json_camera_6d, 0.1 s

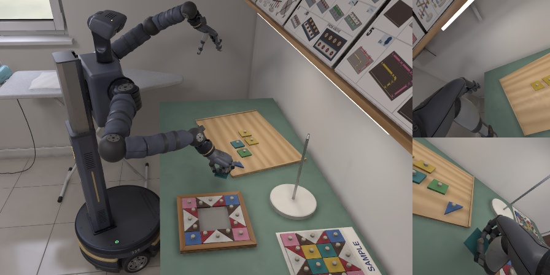R 68 150 1338, 2 83 56, 100 -1 -3, 2, tips 18 34 106, 18 58 108, 6 44 63, -10 42 57, -22 41 51. L 17 -427 1576, -2 83 56, -87 26 -42, 96, tips 15 12 123, 21 -106 124, 4 -106 125, -13 -107 122, -28 -104 102. Base. Camera 1740, 2 -83 -56
{"right": {"position": [0.068, 0.150, 1.338], "rotation": [0.016, -0.560, 0.828, 1.000, -0.010, -0.026], "gripper": 0.002, "thumb": [0.018, 0.034, 0.106], "index": [0.018, 0.058, 0.108], "middle": [0.006, 0.044, 0.063], "ring": [-0.010, 0.042, 0.057], "little": [-0.022, 0.041, 0.051]}, "left": {"position": [0.017, -0.427, 1.576], "rotation": [0.495, 0.494, -0.715, -0.869, 0.258, -0.423], "gripper": 0.096, "thumb": [0.015, 0.012, 0.123], "index": [0.021, -0.106, 0.124], "middle": [0.004, -0.106, 0.125], "ring": [-0.013, -0.107, 0.122], "little": [-0.028, -0.104, 0.102]}, "base": [0.000, 0.000, 0.000]}

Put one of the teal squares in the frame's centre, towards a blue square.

{"right": {"position": [0.055, 0.177, 1.297], "rotation": [0.240, -0.534, 0.811, 0.971, 0.119, -0.210], "gripper": 0.000, "thumb": [0.018, 0.038, 0.103], "index": [0.019, 0.052, 0.105], "middle": [0.006, 0.044, 0.063], "ring": [-0.011, 0.042, 0.057], "little": [-0.021, 0.041, 0.051]}, "left": {"position": [0.016, -0.427, 1.576], "rotation": [0.495, 0.494, -0.715, -0.869, 0.259, -0.422], "gripper": 0.096, "thumb": [0.015, 0.012, 0.123], "index": [0.021, -0.106, 0.124], "middle": [0.004, -0.106, 0.125], "ring": [-0.013, -0.107, 0.122], "little": [-0.028, -0.104, 0.102]}, "base": [0.000, 0.000, 0.000]}
